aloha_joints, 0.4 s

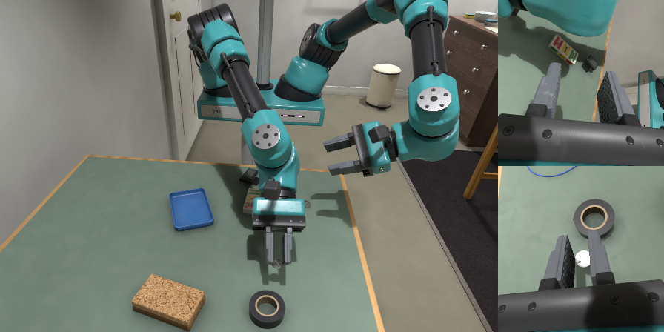R joints -18 75 48 97 -23 74, 894 74 69, 83 5 -56, 7 -100 0, 19. L joints 6 52 68 47 78 98, 704 179 169, -8 -92 -39, -83 -16 54, 44. Camera 1310 47 537, -83 -6 -55, -9 100 2
[0.113, 0.905, 1.189, 0.814, 1.366, 1.706, 0.47, -0.309, 1.308, 0.841, 1.690, -0.400, 1.291, 0.20]

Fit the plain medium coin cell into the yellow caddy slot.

[0.113, 0.905, 1.190, 0.814, 1.366, 1.705, 0.47, -0.307, 1.298, 0.854, 1.695, -0.384, 1.276, 0.17]
